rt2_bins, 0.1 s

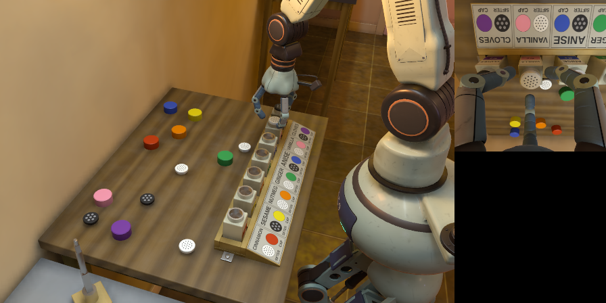R 241 -215 949, 0 0 -100, 71 71 0, 52, tips 0 -33 146, 29 17 146, -31 17 146. Base. Camera 351 750 1570, 1 -79 -61, -100 -5 4

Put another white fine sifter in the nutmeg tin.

0 135 132 136 128 128 128 157 128 128 128 128 128 128 128 128 128 128 128 128
